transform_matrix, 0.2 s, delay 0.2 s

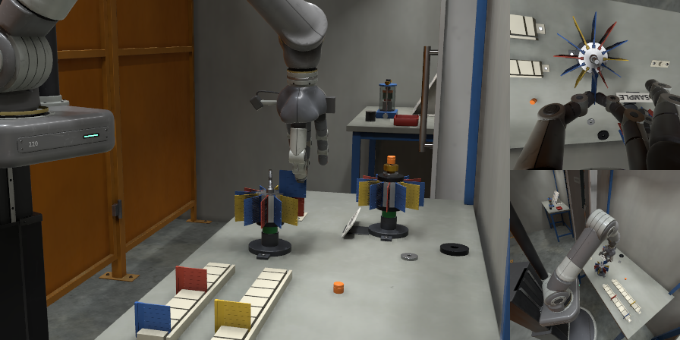R 445 395 1035, -6 11 -99, -41 90 13, 0, tips 0 -11 175, 30 95 176, 0 8 178, -30 94 176. Base. Camera 1180 -692 1296, -61 77 -20, 79 62 0
matrix: -0.908 -0.413 -0.062 0.445 -0.418 0.902 0.109 0.395 0.010 0.125 -0.992 1.035; gripper: 0.000; thumb: 0.000 -0.011 0.175; index: 0.030 0.095 0.176; middle: 0.000 0.008 0.178; ring: -0.030 0.094 0.176
base: 0.000 0.000 0.000

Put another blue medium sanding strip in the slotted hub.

matrix: -0.908 -0.414 -0.061 0.446 -0.418 0.902 0.110 0.395 0.009 0.126 -0.992 1.029; thumb: 0.000 0.004 0.167; index: 0.030 0.096 0.176; middle: 0.000 -0.019 0.163
